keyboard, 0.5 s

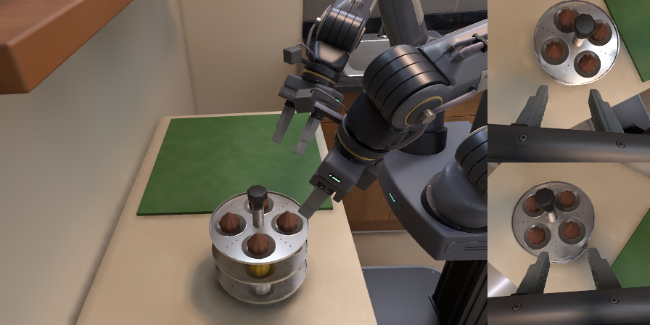R 62 396 616, -45 81 -38, -63 0 77, 48. L 85 384 440, -35 90 25, 52 -4 86, 50. Base. Camera 659, -4 58 81, 100 6 0

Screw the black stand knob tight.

R> d53 f12 w102 i3 e7 l4 L> a48 f11 w41 k5 q13 l12
